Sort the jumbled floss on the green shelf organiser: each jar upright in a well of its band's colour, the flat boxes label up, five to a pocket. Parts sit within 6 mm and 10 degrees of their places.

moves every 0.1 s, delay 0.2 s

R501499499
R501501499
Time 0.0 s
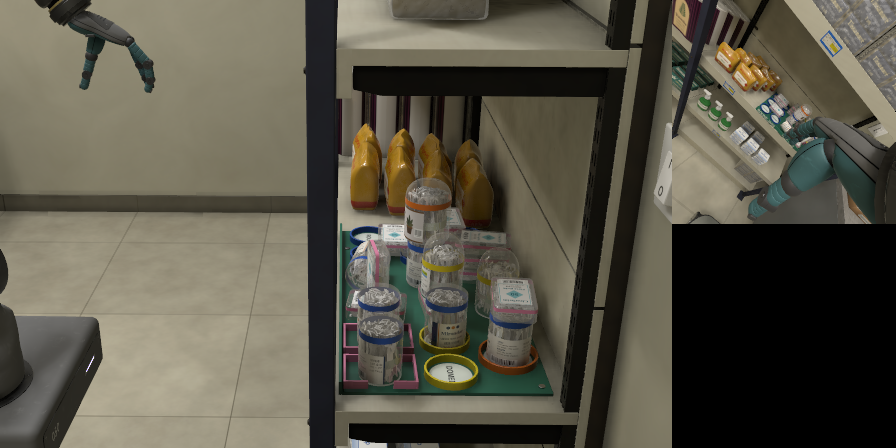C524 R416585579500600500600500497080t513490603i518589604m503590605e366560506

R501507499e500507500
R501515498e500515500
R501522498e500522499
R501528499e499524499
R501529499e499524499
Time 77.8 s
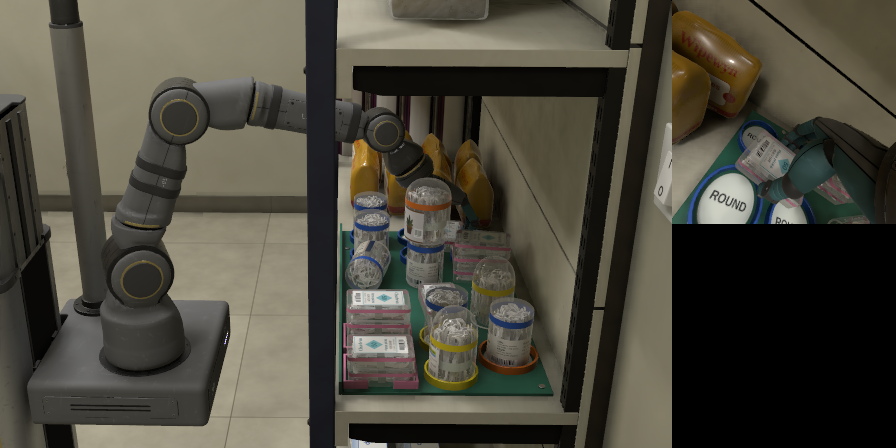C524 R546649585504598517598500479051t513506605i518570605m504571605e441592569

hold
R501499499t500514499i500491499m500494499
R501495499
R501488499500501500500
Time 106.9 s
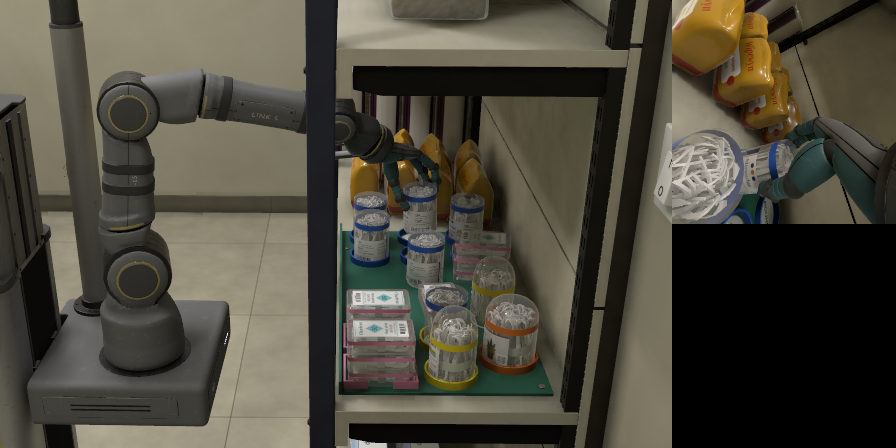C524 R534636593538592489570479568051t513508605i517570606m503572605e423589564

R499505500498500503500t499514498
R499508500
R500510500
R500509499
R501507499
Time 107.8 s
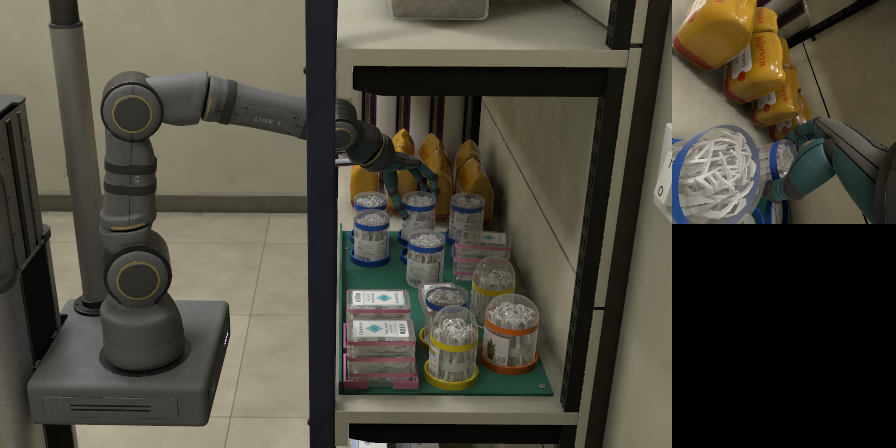C524 R534641594536593487571482568051t512508604i517570606m503572605e424589564

R501500500t501510500i500494500m501496500
Rt500503500i500498500m500498500
Rt500499500i500501500m500501500
Rt500499500i500502500m500501500
R500497499t500499500i500502500m500502500
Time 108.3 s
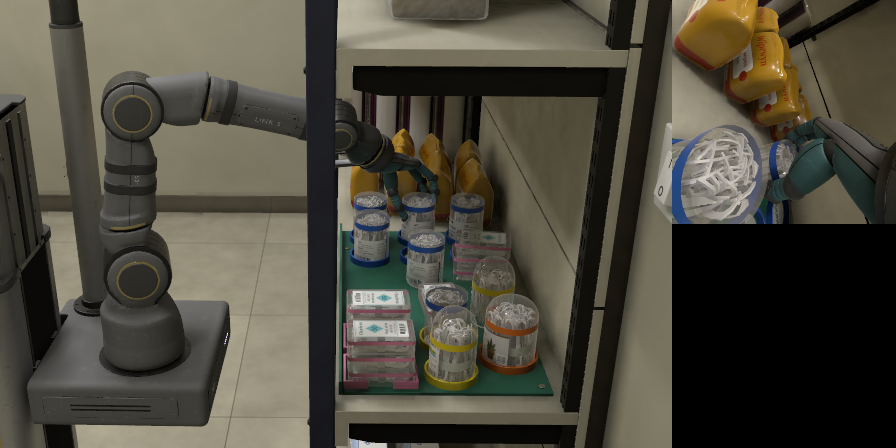C524 R534641594536593487571482568052t512507604i518571606m503572605e425589564

R501493498t500498500i500503500m500503500
R506485492500504501500t500494500i500505500m500506500
R511479484501507503500t500492500i500508500m500507500
R511476471501511504500t500494500i500506500m500505500
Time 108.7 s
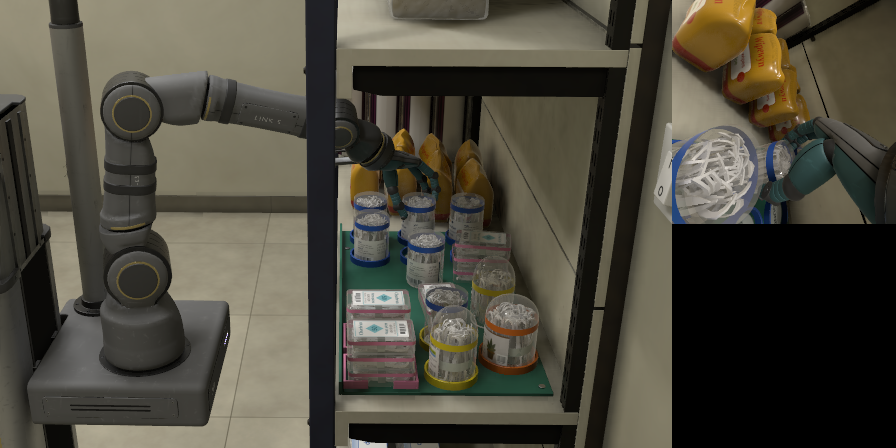C524 R534640593536593487571482568057t512505604i518573606m503575605e424589564

R508478460502514505500
R503483450502517506500t501499500
R501489444502518506500
R499496439502519506500
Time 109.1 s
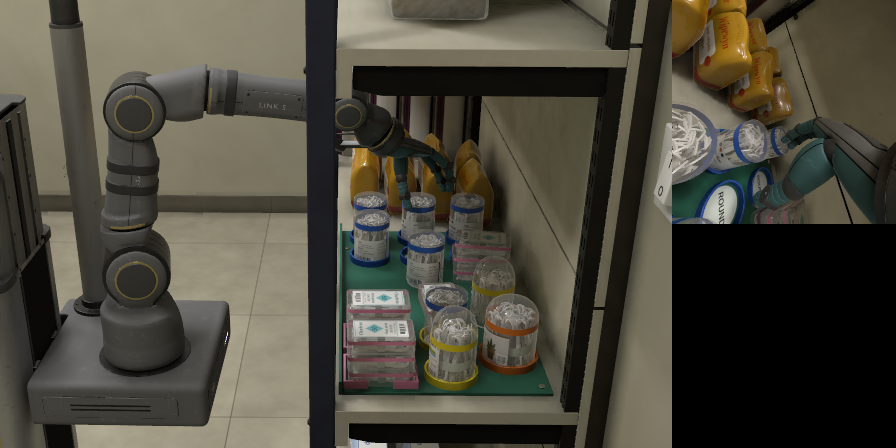C524 R537632582529594484581485557070t512498604i518580606m503581605e426589564

R499501437502519507500
R499509438502519507500
R501516442502518507500
R503524448502517506500
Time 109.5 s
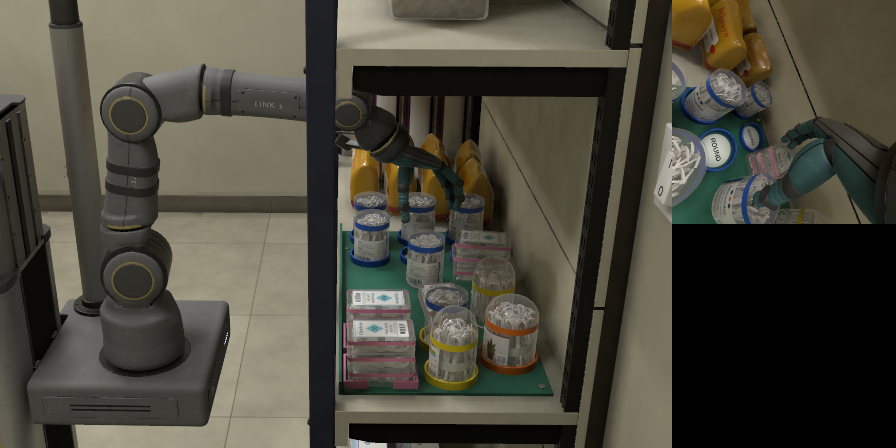C524 R535631558515597482594492533070t513497604i518580606m503581605e427589563

R506528454501516505500
R507529463501514505500
R507527473501511504500
R505518484501507502500
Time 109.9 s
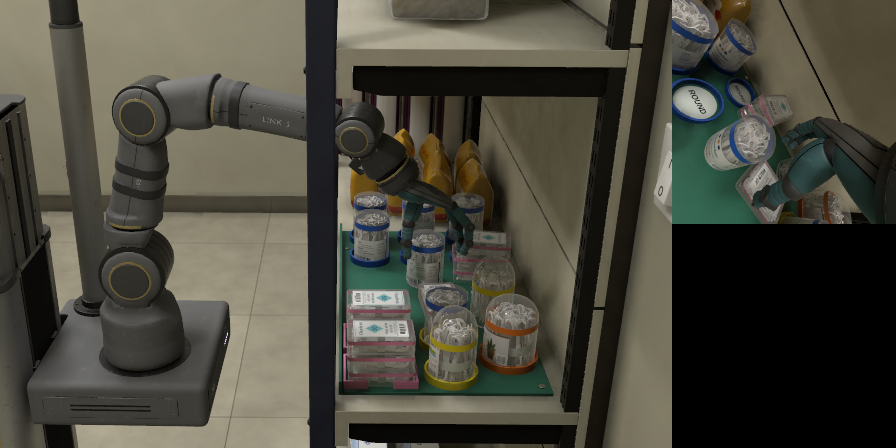C524 R536639542506598482599497515070t513497604i518580606m503581605e431590562

hold
hold
R500500500
hold
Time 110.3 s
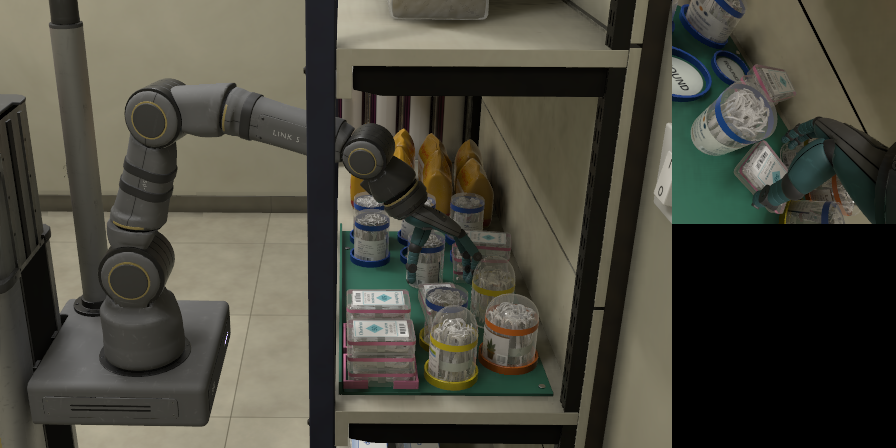C524 R537645536501598483600500507070t513497604i518580606m503581605e436591561

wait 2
R500506499
R500513499t500503500i500499500m501497500
R500517499t500509500i500493500m501492500
R500516499t500512500i500489500m500488500
R500512499t500510500i500490500m500490500
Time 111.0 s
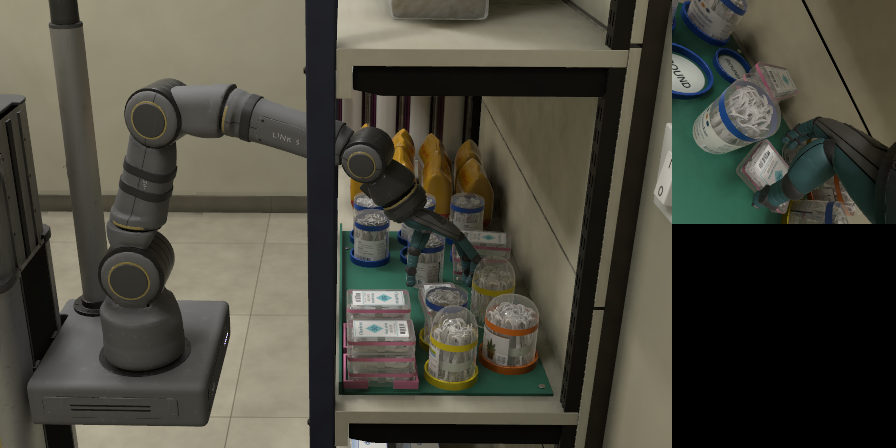C524 R537648536502598483600500507068t513499605i518580606m503580605e436591561

R500508499t500504500i500499500m500499500
R500504500t500508500i500498500m500499500
R500503500t501513499i500494499m500497499
Rm500495499
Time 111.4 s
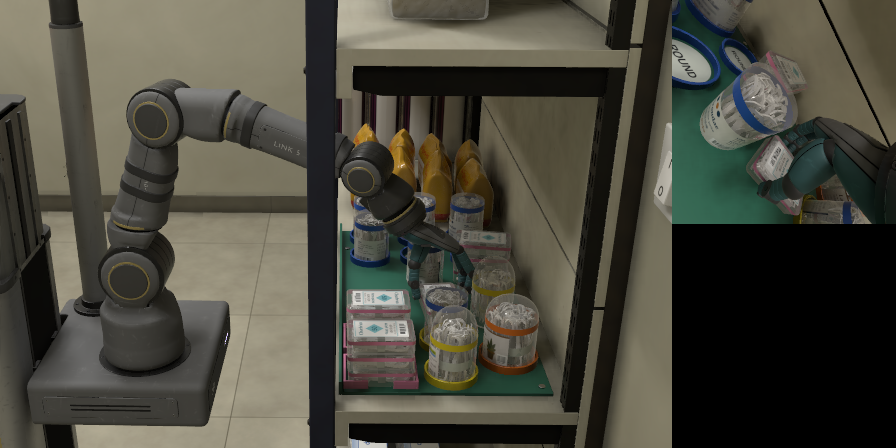C524 R537652536502598483600500507052t513507605i518572606m503572605e437591561

R501499500t501513499i500491499m500493499
R501493499t501514498m500493499
R500486500500501501500t501514499i500491500
R496480501500506500500
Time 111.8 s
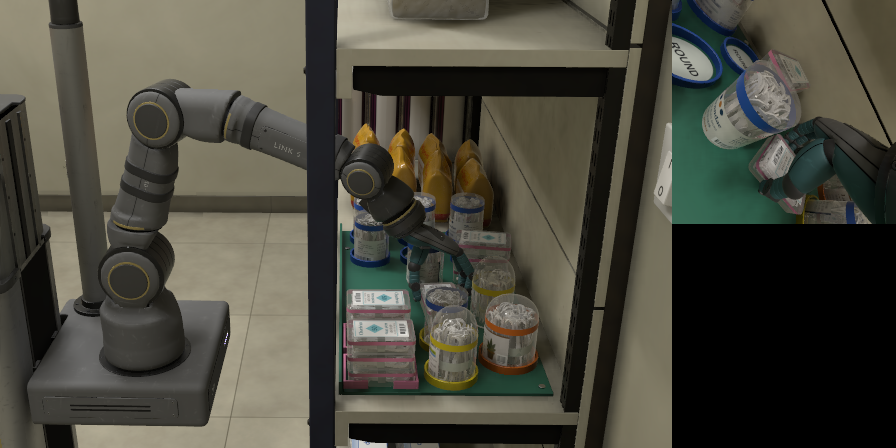C524 R537652536501598483600500507049t513509605i518571605m503571605e437591561

R493478503500511500500
R491477502499517500500
R490478499499521500500
R491479496499523500500
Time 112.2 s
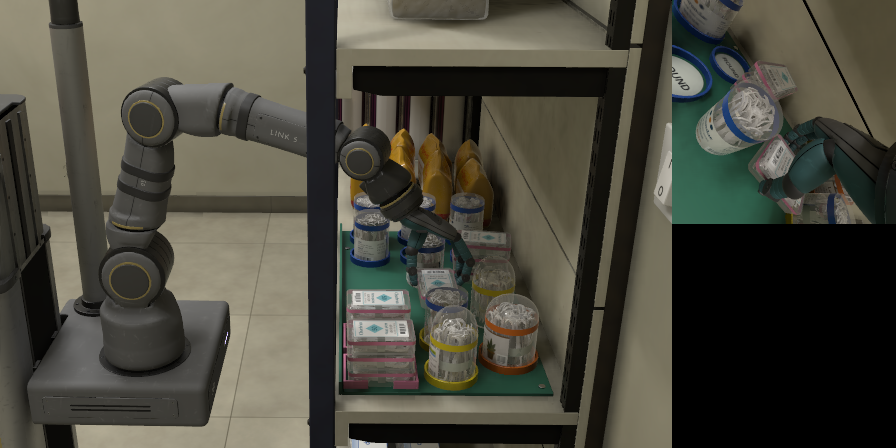C524 R535645537500598483600500498049t513509605i518571605m503571605e434591561

R491480494500523500500
R491481492500523500500
R491482490500523500500
R491484487500523500500
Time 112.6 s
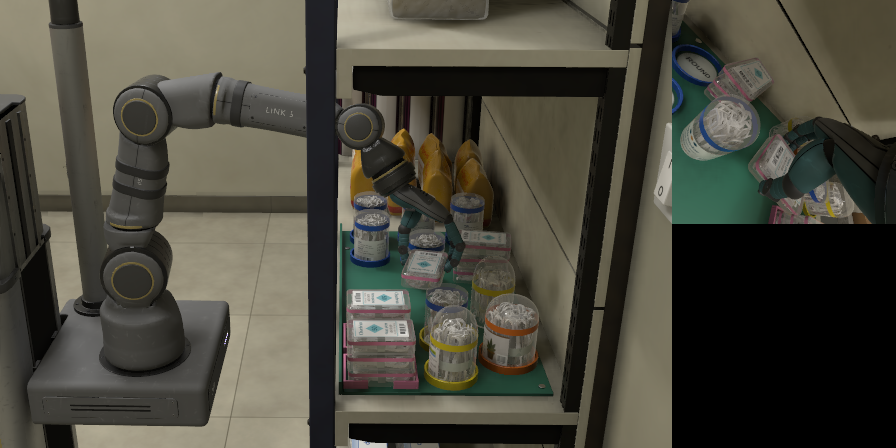C524 R532638536495598483596500470049t513509605i518571605m503571605e431590562

R492486485500523500500
R491489484499523500500
R491491483499523500500
R490494482500522500500
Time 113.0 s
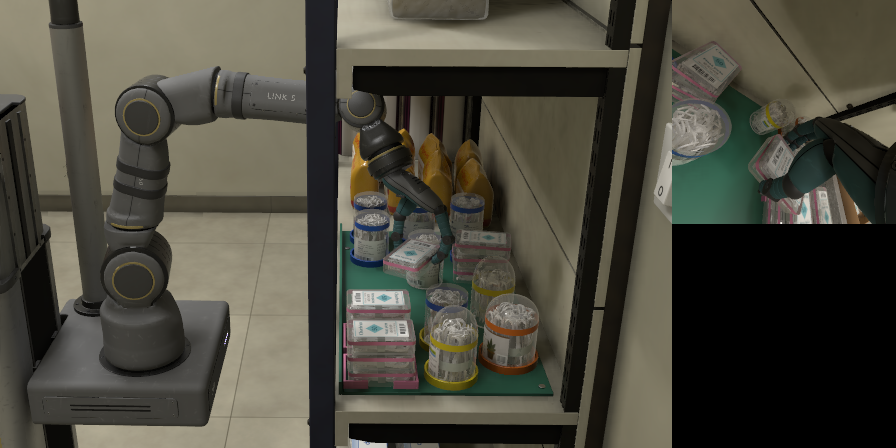C524 R528632530490598485581500441049t513509605i518571605m503571605e432590562

R491496481500522500500
R490498480500523500500
R491500480500523500500
R491500479500523500500
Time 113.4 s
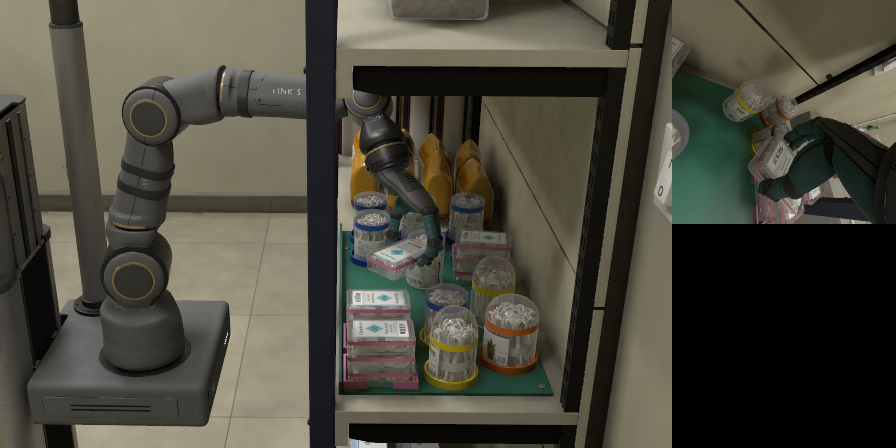C524 R524630525486598488564499423049t513509605i518571605m503571605e434591562

R492501479500523500500
R492502479500523500500
R494504480500523500500
R495505481500522500500
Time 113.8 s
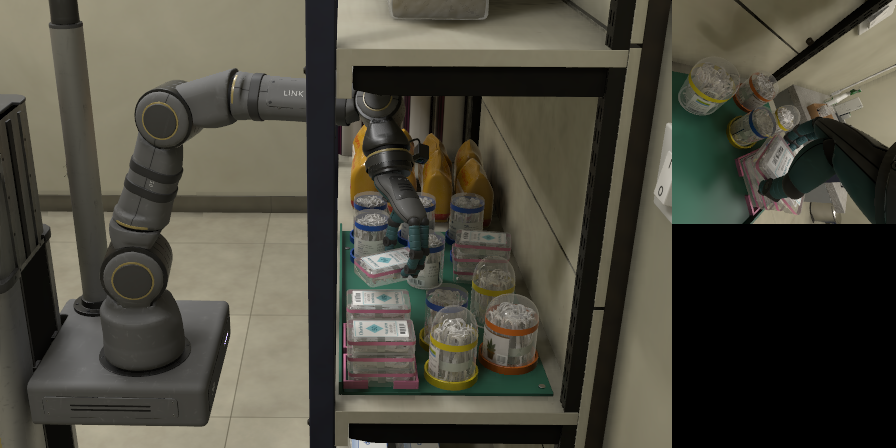C524 R521630518484598493538499408049t513509605i518571605m503571605e439592562

R496505483500521500500
R497505486500519500500
R498505488500516500500
R499503493500510500500
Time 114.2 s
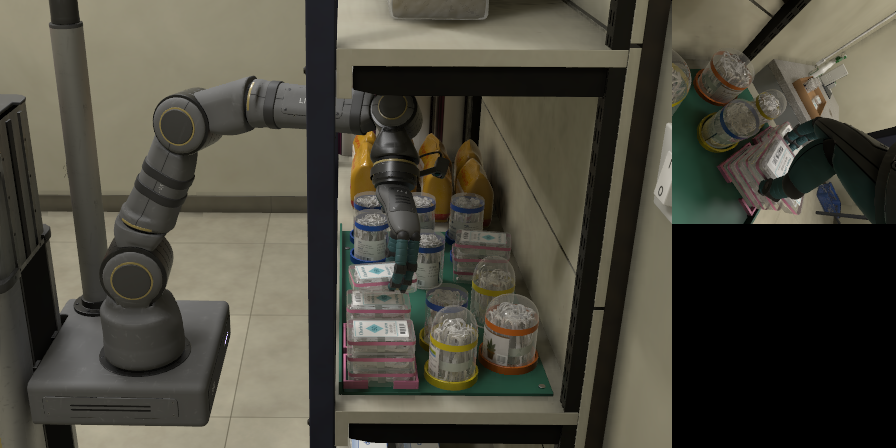C524 R518632511483598498511500401049t513509605i518571605m503571605e446594561

R499501496500505500500
hold
hold
hold
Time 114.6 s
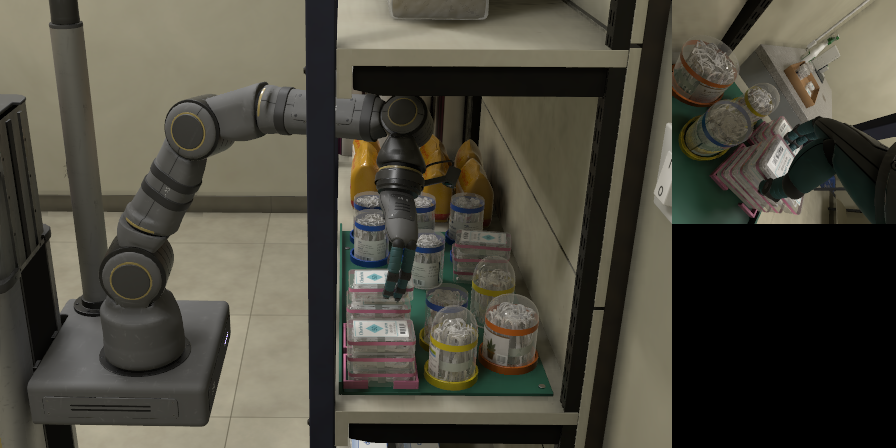C524 R518633509483598500499500400049t513509605i518571605m503571605e450596561

R500501500500500502500
R499503500500500503500
R500504500500500503500
R500505500t500511499i499494500m500495500
R500504500t500504500i500498500m500498500
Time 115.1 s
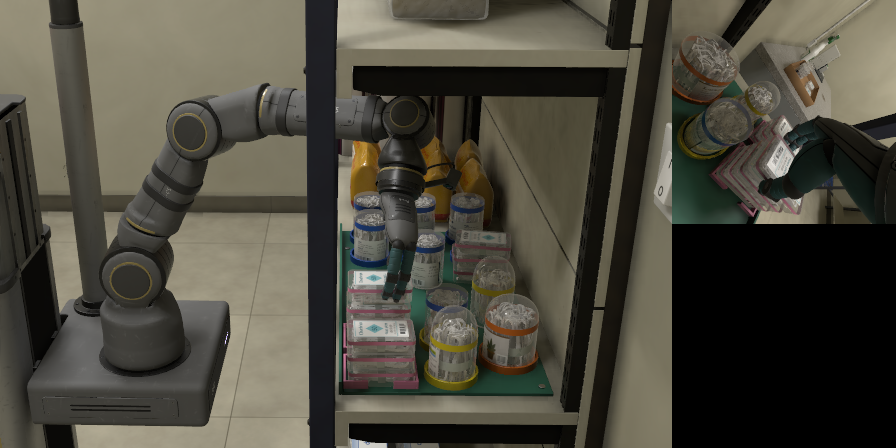C524 R518634509480598500499500400049t513509605i518571605m503571605e451596561

Rt500499500i500501500m500501500
R500501499t500498500m500501500
Rt500498500i500502500m500502500
R500497499t500498500i500503500m500503500
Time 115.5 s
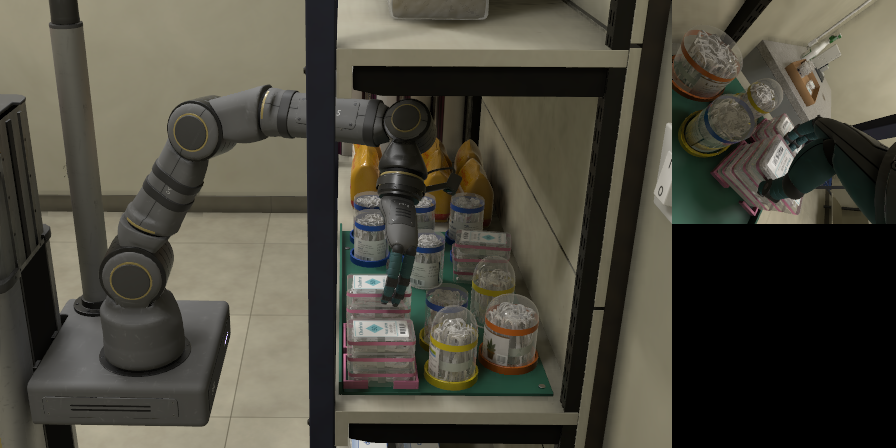C524 R518635509480598500499500400052t513507605i518572605m503572605e451597561

R501493500t500494500i500506500m500506500
R506486502500501497500t500492500i500507500m500507500
R512481505500501494500
R518480514499502490500
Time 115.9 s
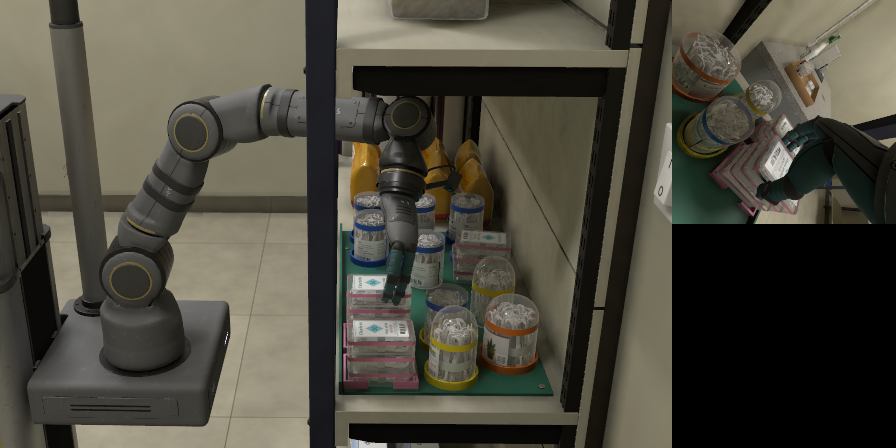C524 R518634509480598500499500400060t513504605i518576606m503576605e451597561

R523484524499503488500
R526492535499504486500
R529498543499504485500
R531503549499504484500
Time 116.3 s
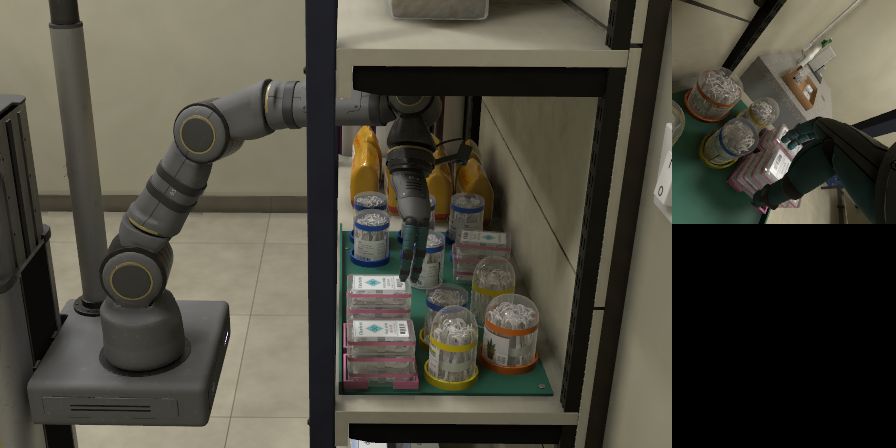C524 R526627517494600499495499400069t513498605i518580606m503580605e454598562

R532507552499504484500
R533510553499504485500
R533511553499504485500
R533510551500504486500
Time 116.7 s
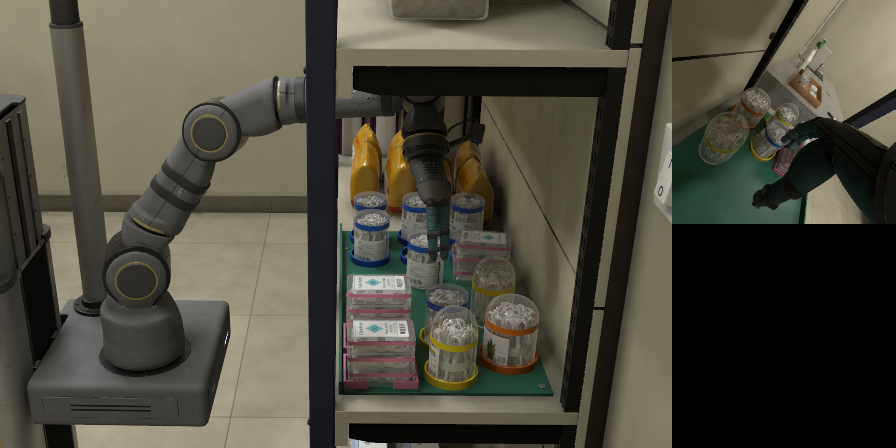C524 R537629532512599497490498401069t513498605i518580606m503580605e455599566

R532509548500504487500
R531508542500504490500
R528505534500504492500
R518503521
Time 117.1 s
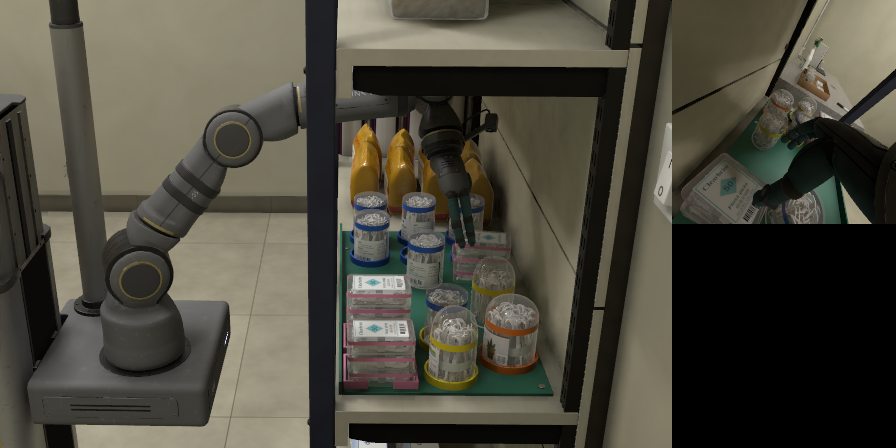C524 R550632551528596495484499401069t513498605i518580606m503580605e461604573

hold
R502500501500500499500
R500499499
hold
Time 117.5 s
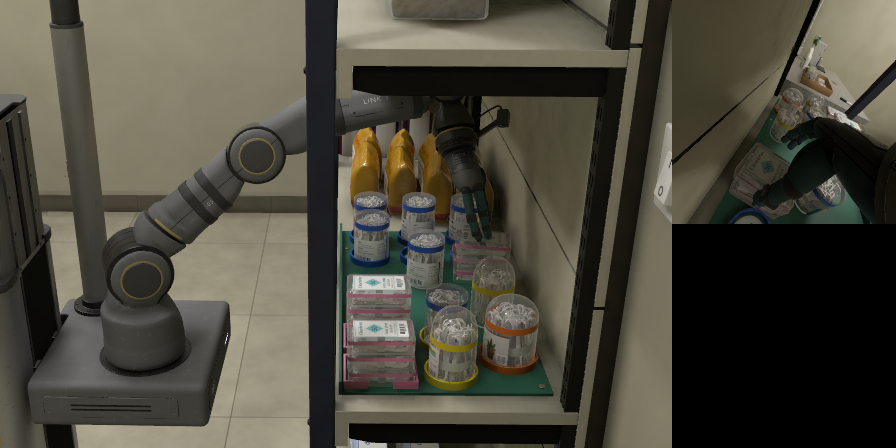C524 R556633558533594494481500402069t513498605i518580606m503580605e468612577

hold
hold
hold
R499499499
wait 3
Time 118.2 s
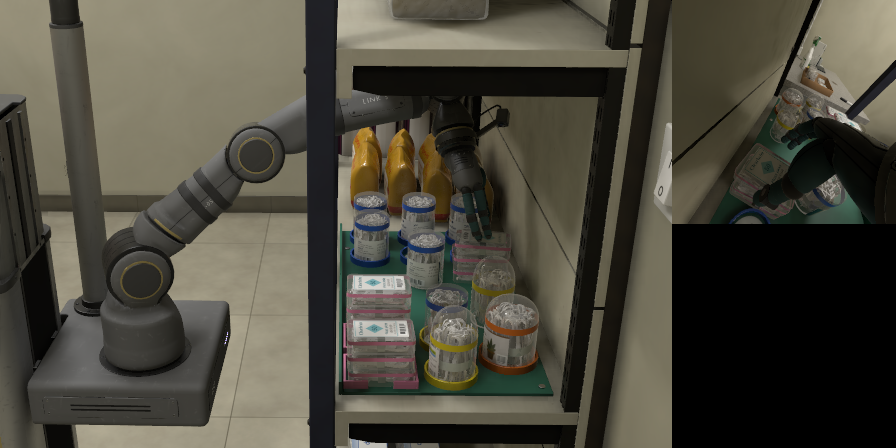C524 R556633558534594494482500402069t513498605i518580606m503580605e468611577

R501507499
R501513498t500502500i500498500m500497500
R501517499t500508500i500492500m500492500
R500516499t500511500i500489500m500488500
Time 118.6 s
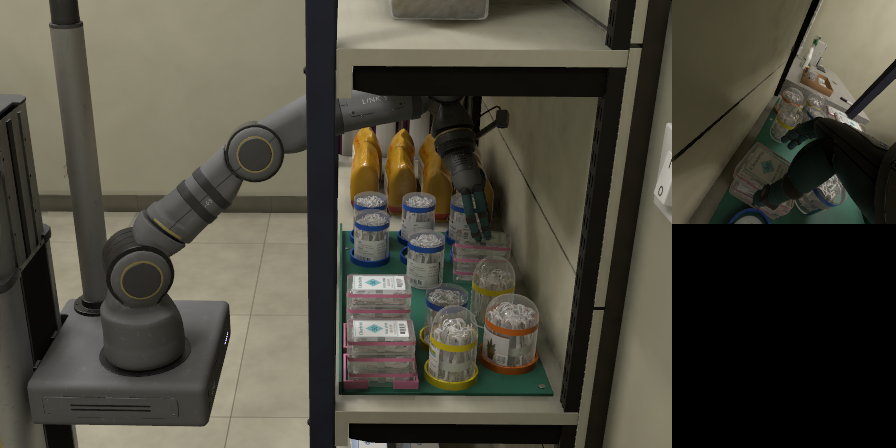C524 R556634558534594494482500402069t513498605i518580606m503580605e468611577

R500512499t500508500i500495500m500497500
R500507499t500504500i500498500m500499500
R500504499t500508500i500496500m500498500
Rt500513499i500492499m500495499
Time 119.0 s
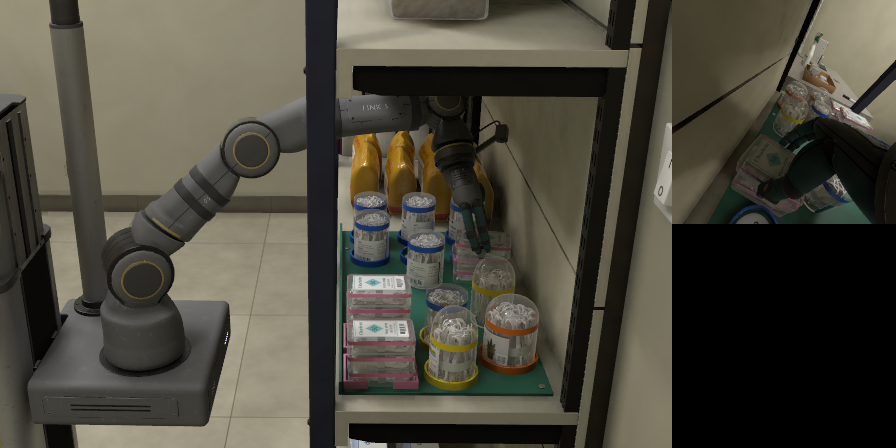C524 R556640558534594494482500402053t513506605i518572606m503572605e466610577

hold
Rt500513499i500491499m500494499
R500495500t500514498i499490499m500494499
R499489498
R494480487
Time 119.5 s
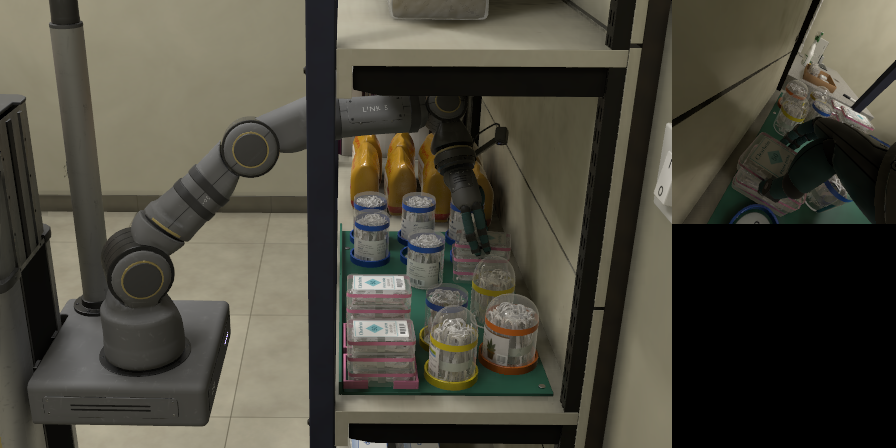C524 R556640558534594494482500402049t513508605i518570605m503571605e466609577

R488474473500499500500
R481471459500498500500
R476472451500497500500
R472475446500497500500
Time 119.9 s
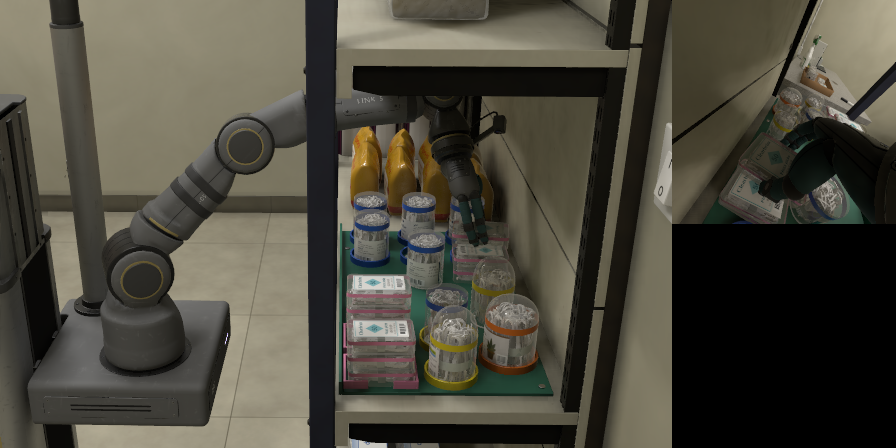C524 R553632550534594494483500402049t513508604i517570605m503571605e462605574

R470479444500496500500
R468484443500496500500
R467488443500496500500
R467493443500496501500
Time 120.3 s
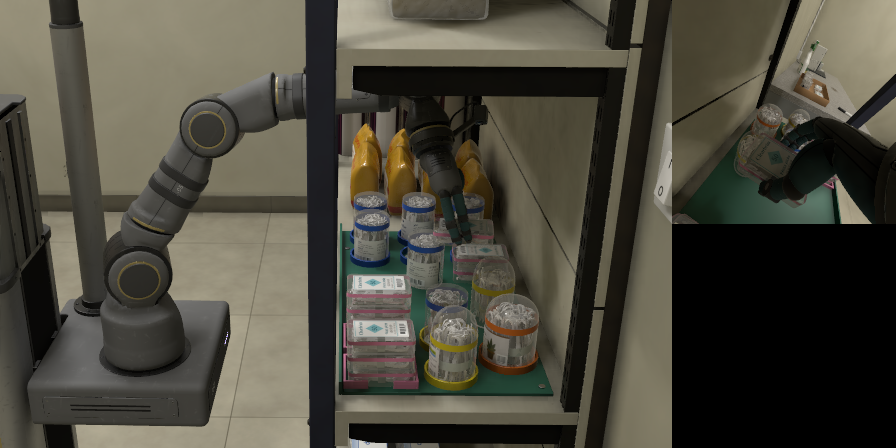C524 R543625533534594496487500401049t513508604i517570605m503571605e453598569

R467496443500496501500
R466501443500496500500
R466505444500496500500
R466512447500496500500
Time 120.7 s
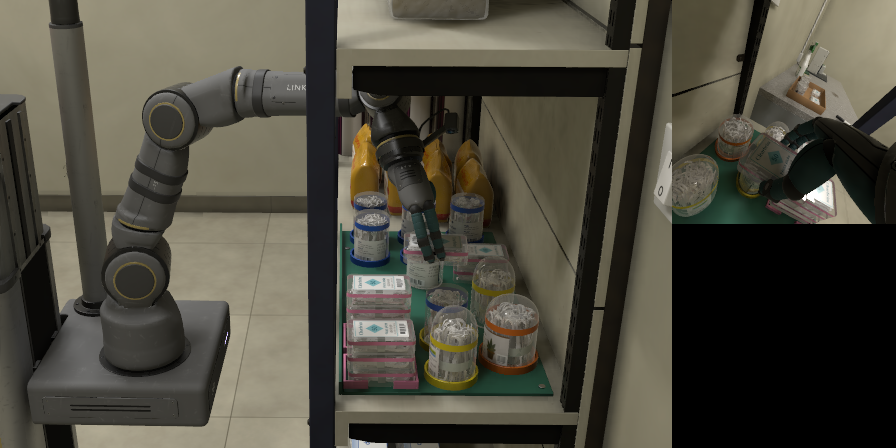C524 R531622512534594498492500400049t513508604i517570605m503571605e442593563

R468517452500496500500
R471522462
R476524472500498500500
R485518484
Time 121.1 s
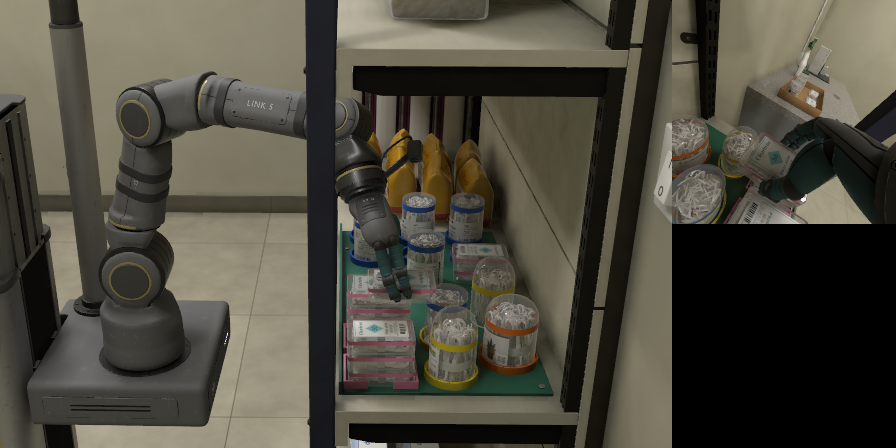C524 R517628492534594500498501400049t513508604i517570605m503571605e432590559

hold
hold
hold
hold
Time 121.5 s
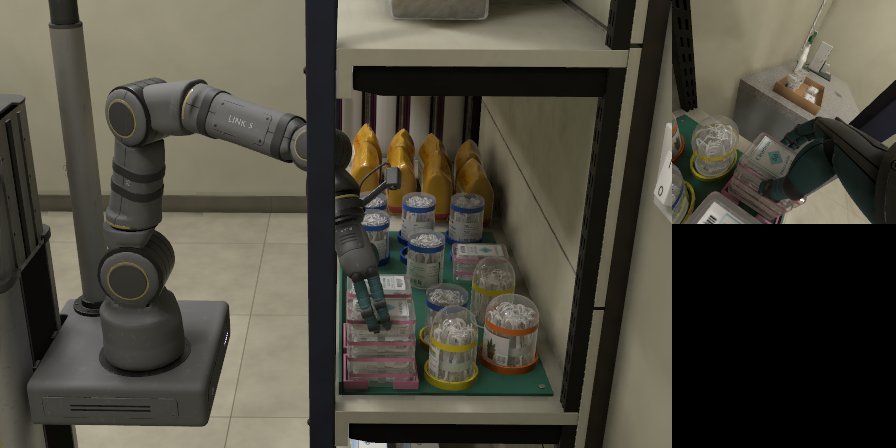C524 R513633488534594500499501400049t513508604i517570605m503571605e430590559

hold
R502500500
R502500501
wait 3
R500501500499500499500
